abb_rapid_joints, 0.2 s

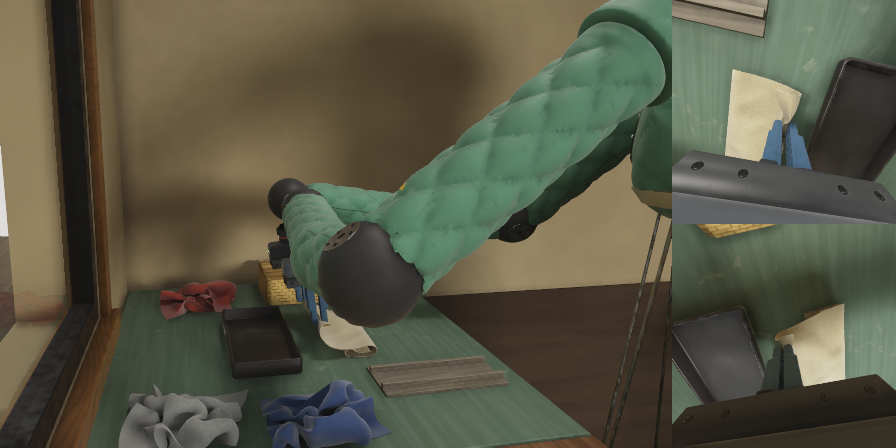R joints 43 -1 -51 71 32 -107 -89, 787 146 72, -8 -9 -99, -66 -74 13, 2. L joints 36 44 -54 104 60 -91 5, 680 230 68, -9 -9 -99, 66 74 -13, 8. Torso joints 824. Base. Camera -20 1178 467, 56 -81 -18, -82 -57 1
T_ROB_R: MoveAbsJ [42.8,-1.4,-51.2,70.5,31.5,-106.5,-89.0], vmax, fine, tool0;
T_ROB_R: g_MoveTo 2.2;
T_ROB_L: MoveAbsJ [35.8,43.6,-54.5,103.6,60.1,-90.7,5.4], vmax, fine, tool0;
T_ROB_L: g_MoveTo 7.5;
Set_torso [824.1];
Set_base [0.0,0.0,0.0];

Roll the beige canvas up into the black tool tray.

T_ROB_R: MoveAbsJ [42.6,-1.8,-51.7,68.6,31.3,-105.1,-89.5], vmax, fine, tool0;
T_ROB_R: g_MoveTo 0.0;
T_ROB_L: MoveAbsJ [35.2,43.2,-54.7,102.1,60.0,-89.7,4.4], vmax, fine, tool0;
T_ROB_L: g_MoveTo 6.5;
